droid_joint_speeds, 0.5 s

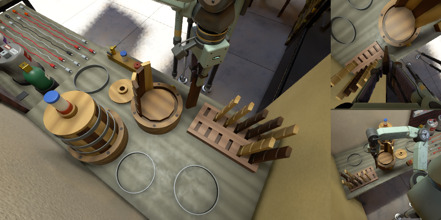R joints 48 117 -65 109 -56 101 116, 603 111 268, 1 1 -100, -71 -71 -1, 11. Torso joints 608. Base. Camera 914 148 652, -41 -19 -89, -41 91 -1

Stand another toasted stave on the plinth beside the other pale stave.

[0.79, -0.14, 0.27, 0.32, 0.06, 0.05, 0.27, 1.00, 0.000, 0.000, 0.000, 0.000]
